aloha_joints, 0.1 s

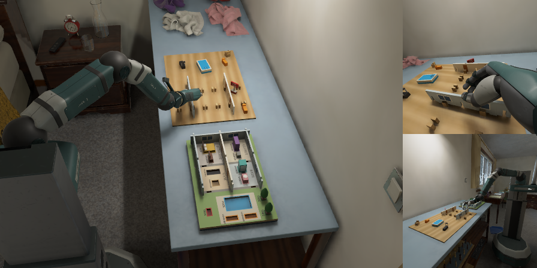R joints 47 76 74 -32 63, 605 -521 85, 79 -5 -62, -4 -100 3, 6, tips 16 38 123, 23 58 125, 6 58 124. Torso joints 758. Base. Camera -725 -372 1214, 68 -10 -72, -14 -99 0
[0.812, 1.331, 1.285, -0.552, 1.107, 0.06, 0.016, 0.038, 0.123, 0.023, 0.058, 0.125, 0.006, 0.058, 0.124, 0.758, 0.000, 0.000, 0.000]

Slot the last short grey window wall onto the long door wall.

[0.812, 1.330, 1.288, -0.553, 1.106, 0.13, 0.015, 0.033, 0.124, 0.024, 0.061, 0.125, 0.006, 0.061, 0.125, 0.758, 0.000, 0.000, 0.000]
